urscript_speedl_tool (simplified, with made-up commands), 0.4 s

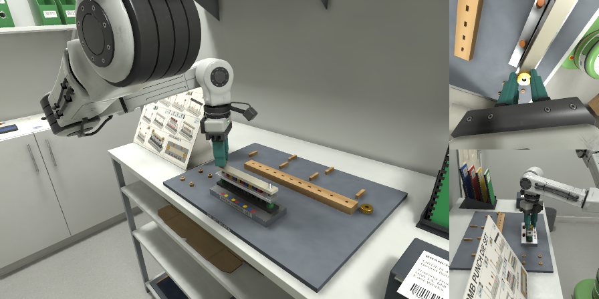R -31 326 687, 0 100 0, -22 0 -98, 26. Base. Camera 443, -3 40 92, 100 7 0

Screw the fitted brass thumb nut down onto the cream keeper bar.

speedl(in_tool([0.001, 0.001, 0.000, 0.00, 0.00, 2.10]), a=5)
rq_move(255)
set_base([0.000, 0.000, 0.000])
